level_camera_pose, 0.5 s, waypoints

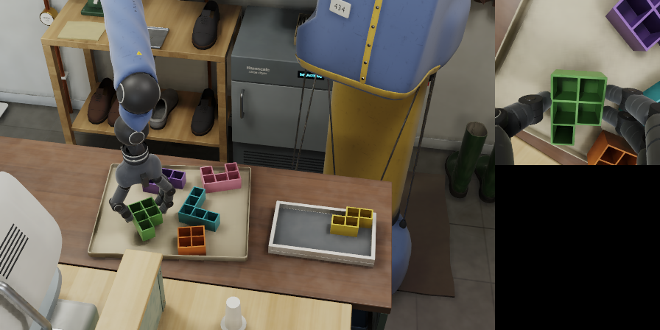R -250 1206 1125, 1 100 1, 88 -1 47, 62, tips 0 -43 176, 15 42 178, -15 42 178. Base. Camera 1266, 0 68 73, 100 -1 0
R438801531501600501588499547062t500500500i500500500m500500500 B500500500

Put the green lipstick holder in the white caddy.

R448791530495599489580511559047t500513498i500490498m500490499 B500501500
